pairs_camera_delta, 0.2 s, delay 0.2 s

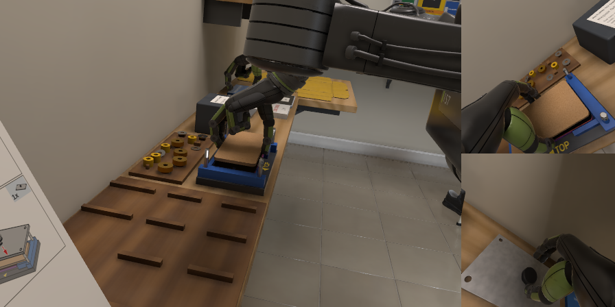R 30 -193 1276, -23 90 38, -94 -30 15, 48, tips 15 15 125, 24 78 125, 6 78 126, -10 40 66, -21 39 59. L 24 -19 827, -10 93 36, 97 17 -16, 72, tips 15 -4 125, 24 -91 125, 6 -90 125, -10 -43 56, -22 -42 51. Base. Camera 327, 10 -93 -35

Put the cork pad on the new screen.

R: position x=+0 y=+0 z=+0 grip=+1 thumb thumb_x=+0 thumb_y=+0 thumb_z=+0 ring ring_x=+0 ring_y=+0 ring_z=+0 little little_x=+0 little_y=+0 little_z=+0 | L: position x=+0 y=+2 z=-1 rotation rx=-0.4 ry=+0.0 rz=+0.0 grip=-15 thumb thumb_x=+0 thumb_y=-11 thumb_z=+0 index index_x=+0 index_y=+5 index_z=+0 middle middle_x=+0 middle_y=+6 middle_z=+0 ring ring_x=+0 ring_y=+0 ring_z=+0 little little_x=+1 little_y=+1 little_z=+1 | base forward=+0 left=+0 turn_left=+0.0
